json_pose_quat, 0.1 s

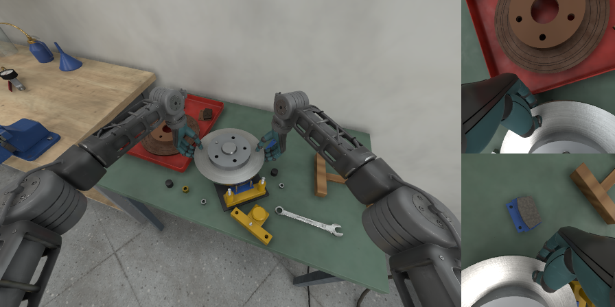R 674 -70 73, -4 71 -71, -4 -71 -71, 8, tips 14 42 121, 19 66 125, 3 64 127, -12 70 123. L 673 149 74, -4 -73 -68, 2 -68 73, 7, tips 12 -46 120, 16 -69 125, 3 -67 127, -13 -72 122. Base. Camera 232 5 622, 61 4 -79, 7 -100 0
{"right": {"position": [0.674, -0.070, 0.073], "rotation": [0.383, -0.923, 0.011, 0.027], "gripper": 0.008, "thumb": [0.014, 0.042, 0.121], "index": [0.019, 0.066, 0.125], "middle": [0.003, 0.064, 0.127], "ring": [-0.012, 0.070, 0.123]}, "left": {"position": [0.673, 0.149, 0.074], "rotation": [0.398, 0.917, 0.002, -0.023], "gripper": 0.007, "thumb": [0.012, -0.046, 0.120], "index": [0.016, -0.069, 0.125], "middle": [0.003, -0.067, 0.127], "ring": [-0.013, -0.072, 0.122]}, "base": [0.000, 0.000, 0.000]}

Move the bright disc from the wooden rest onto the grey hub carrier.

{"right": {"position": [0.677, -0.072, 0.073], "rotation": [0.370, -0.928, 0.014, 0.029], "gripper": 0.000, "thumb": [0.022, 0.078, 0.098], "index": [0.020, 0.037, 0.113], "middle": [0.005, 0.045, 0.118], "ring": [-0.012, 0.060, 0.120]}, "left": {"position": [0.677, 0.151, 0.074], "rotation": [0.384, 0.923, 0.005, -0.027], "gripper": 0.000, "thumb": [0.022, -0.079, 0.098], "index": [0.020, -0.040, 0.114], "middle": [0.004, -0.050, 0.119], "ring": [-0.012, -0.063, 0.119]}}
